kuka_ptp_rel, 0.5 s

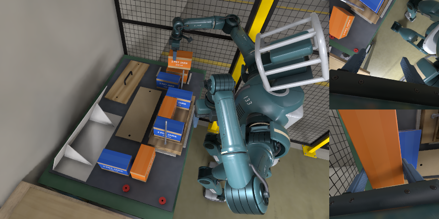R joints 119 50 -119 75 -71 88 14, 532 -369 227, 1 -1 -100, -11 99 -1, 74. L joints 146 57 -98 122 -43 107 0, 269 219 384, 0 0 -100, -93 -36 0, 82. Torso joints 368. Base. Camera 323 648 985, 16 -59 -79, -96 -28 1

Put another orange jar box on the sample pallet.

R: PTP_REL {A1 8.95, A2 8.68, A3 2.20, A4 27.78, A5 -0.89, A6 3.53, A7 0.88}
R: GRIP(71.9)
